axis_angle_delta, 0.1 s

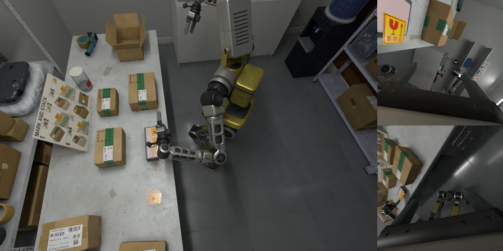R 449 -250 281, 6 50 -86, 8 -86 -50, 110. L 262 385 177, 59 -77 -23, 25 -10 96, 110. Base. Camera -112 792 1138, 21 -42 -88, -87 -49 3

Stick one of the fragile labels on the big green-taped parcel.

right position: 0.2 0.1 -0.1; rotation: -0.43 0.89 0.14 0.1
left position: 0.0 0.1 -0.1; rotation: -0.13 0.96 0.25 0.1
base: 1.5 0.0 3.6
